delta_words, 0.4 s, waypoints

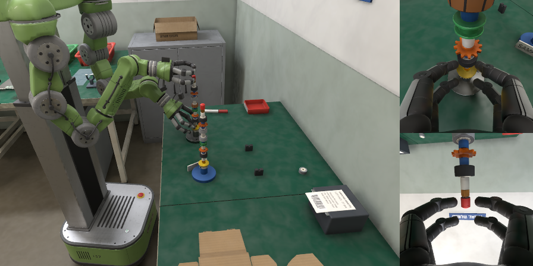R -24 378 995, 99 14 1, -1 0 100, 26, tips 18 -21 131, 18 21 131, -18 21 131, -18 -21 131. L -47 620 1000, 72 63 -28, -36 0 -93, 26, tips 18 21 147, 18 -21 147, -18 -21 147, -18 21 147. Base. Camera 678, -1 55 84, 100 2 0

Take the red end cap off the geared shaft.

R right 3 tipleft 1 close 1t500500499i500500500m500500500r500500500 L right 3 near 1 tipright 1 open 1t500500500i500499500m500499500r500501500 B500500500
